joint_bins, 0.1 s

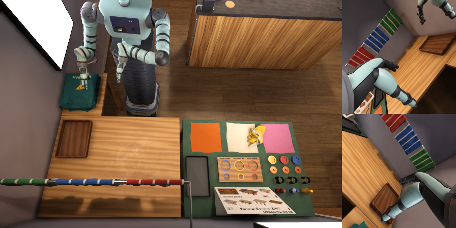R joints 13 15 -1 132 47 -114 44, 433 -230 364, 25 -6 -97, 96 13 24, 81, tips 13 -11 103, 18 89 104, 3 90 105. L joints 83 28 -87 127 76 -123 154, 357 -11 361, 20 -2 -98, -97 10 -21, 81, tips 13 10 103, 18 -90 104, 4 -90 105. Torso joints 455. Base. Camera 1057 343 1495, -37 1 -93, -7 100 4

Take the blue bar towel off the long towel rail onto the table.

129 127 127 128 127 127 129 255 128 128 128 128 128 128 128 128 128 128 129 128 129 127 128 128 255 128 128 128 128 128 128 128 128 128 128 150 127 129
